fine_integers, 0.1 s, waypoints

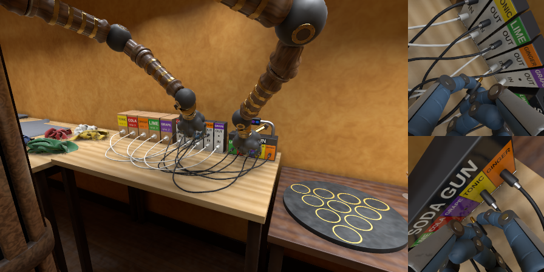R 765 -418 46, 65 -1 -76, -76 1 -65, 0, tips 0 22 144, 15 1 177, 0 -24 104, -14 1 178. L 664 -159 128, 64 18 -75, 72 22 66, 0, tips 0 -23 144, 13 1 178, 0 25 102, -13 -1 178. Base. Camera -224 -607 429, 87 39 -29, 41 -91 1
76546,-41840,4585,-17942,18260,-6791,0,0,2157,14395,1486,54,17737,-2,-2449,10392,-1444,57,17782,66433,-15851,12783,15467,20803,7841,0,0,-2290,14373,1318,51,17792,-3,2479,10198,-1344,-78,17769,0,0,0

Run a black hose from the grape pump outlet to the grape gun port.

76540,-41816,4597,-17871,18306,-6811,3,0,2759,13648,-346,67,16587,-2,-2528,11179,386,17,16640,60923,-8459,12783,12329,23552,9079,0,0,-3078,13164,-338,0,16741,-3,2529,11181,314,-38,16790,-7,-2,-5
